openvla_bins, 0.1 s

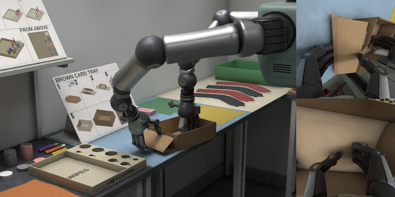R 164 150 1937, 3 96 28, 58 -24 77, 26, tips 0 -20 142, 23 24 145, 0 24 145, -23 25 145. L 19 161 1811, 50 64 59, 57 -75 33, 63, tips 0 40 145, 23 -39 146, 0 -40 147, -23 -39 147. Base. Camera 646, -1 -97 -25

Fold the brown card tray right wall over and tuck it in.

128 128 128 128 128 128 77 128 128 128 128 128 128 128 128 128 128 128 128 128 128 128 127 128 129 127 128 128 128 128 128 128 128 128 128 128 128 128 128 128 128
